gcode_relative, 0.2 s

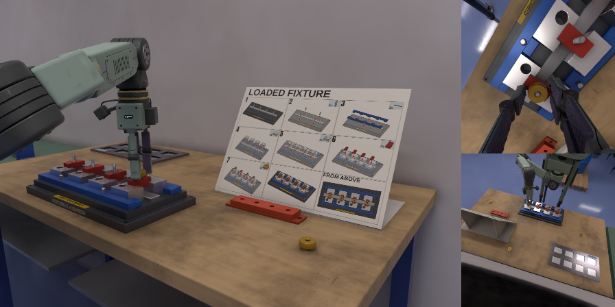R 522 -154 959, 0 0 -100, 77 64 0, 38. Base. Camera 82 -832 1164, 72 66 -22, 67 -74 -2

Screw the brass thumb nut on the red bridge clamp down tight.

G91 G1 X0.0 Y0.0 Z0.0 A0.0 B0.0 C23.5 S38.1
